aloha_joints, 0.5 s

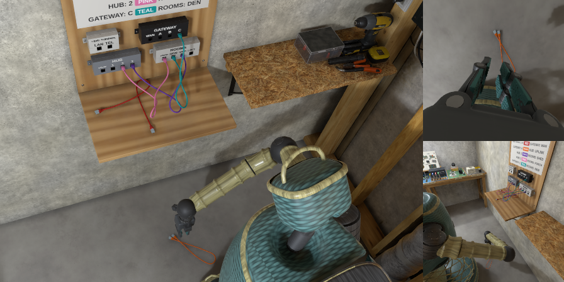R joints 59 21 66 97 53 63 96, 512 45 288, 1 0 -100, -8 -100 0, 23. Torso joints 476. Base. Camera -175 522 2260, 45 -35 -82, -46 -88 12
[1.038, 0.359, 1.153, 1.687, 0.925, 1.100, 1.675, 0.20, 0.476, 0.000, 0.000, 0.000]

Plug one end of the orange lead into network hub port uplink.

[1.043, 0.363, 1.157, 1.699, 0.927, 1.107, 1.678, 0.20, 0.425, 0.000, 0.000, 0.000]
